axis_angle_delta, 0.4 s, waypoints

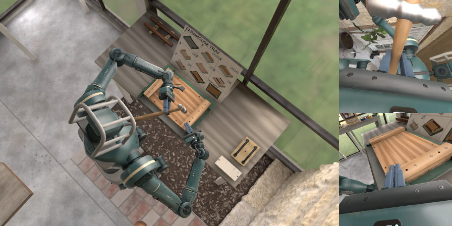R 407 -117 77, 20 93 -31, 98 -21 0, 2. L 343 -27 240, -62 -79 7, -21 25 95, 23. Base. Camera 164 -442 1744, 12 26 -96, 80 -60 -6

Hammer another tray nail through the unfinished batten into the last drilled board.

right position: 0.0 -0.1 -1.3; rotation: -0.88 0.47 0.04 1.2; gripper: 0.0
left position: 0.1 0.0 0.0; rotation: -0.88 -0.45 0.16 0.3; gripper: 0.1
base: 0.0 0.0 0.0
